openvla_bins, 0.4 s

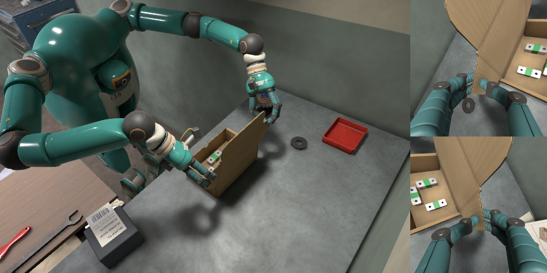R 8 107 716, 66 55 50, 36 36 -86, 0, tips 0 -7 143, 12 9 145, -12 10 145. L 196 -51 838, 23 97 9, -82 14 56, 2, tips 0 9 144, 12 -9 145, -12 -10 146. Base. Camera 1614, -10 -68 -72

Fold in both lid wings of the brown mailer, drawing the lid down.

113 113 143 162 156 175 0 128 128 128 128 127 128 128 127 128 108 120 136 145 68 117 0 128 125 126 128 130 127 128 132 126 128 128 128
